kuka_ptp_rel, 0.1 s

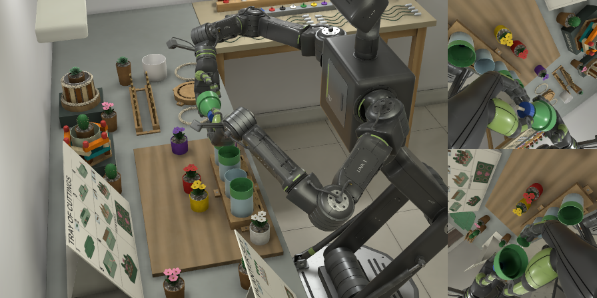R joints 85 55 -71 106 -59 59 -48, 467 -65 312, 1 100 1, 17 1 -98, 89, tips 15 -5 125, 24 99 125, 7 99 125, -10 40 65, -22 40 58. L joints 71 46 -49 106 108 -71 143, 468 46 314, 1 -100 0, -14 -1 99, 23, tips 14 -27 124, 24 -64 125, 6 -67 125, -10 -43 56, -22 -42 51. Torso joints 385. Base. Camera 707 1524 1301, -14 -80 -59, -98 20 -4

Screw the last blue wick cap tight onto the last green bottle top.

R: PTP_REL {A1 -0.82, A2 2.15, A3 -1.35, A4 3.63, A5 -5.82, A6 -7.16, A7 -3.76}
R: GRIP(88.9)
L: PTP_REL {A1 1.37, A2 -1.74, A3 -1.81, A4 -5.21, A5 6.34, A6 -3.70, A7 4.88}
L: GRIP(8.4)
SET_torso({t1 1.4})
